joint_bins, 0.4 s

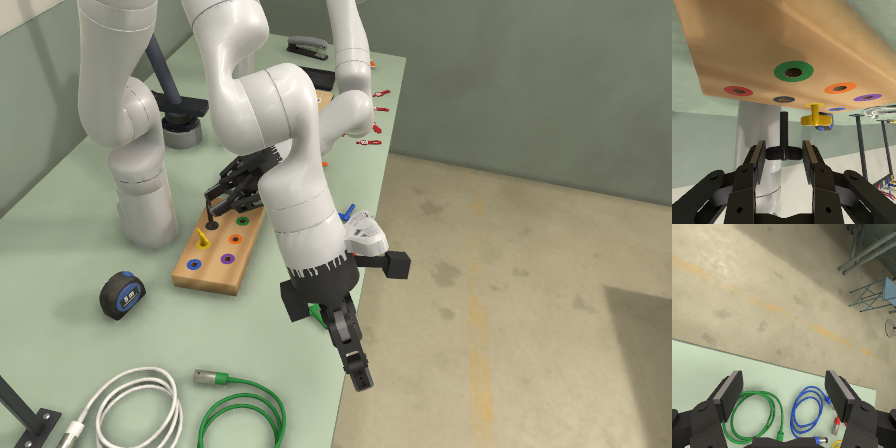R joints -23 19 20 114 -27 17 82, 480 -659 211, 42 -32 -85, 21 -88 44, 85. L joints 38 73 -37 62 -30 62 114, 198 -310 102, -77 -44 -47, 50 -87 0, 41. Camera 442 -947 717, -2 71 -71, 99 11 9

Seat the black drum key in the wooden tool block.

128 128 128 128 128 128 128 255 128 129 128 128 128 127 129 98
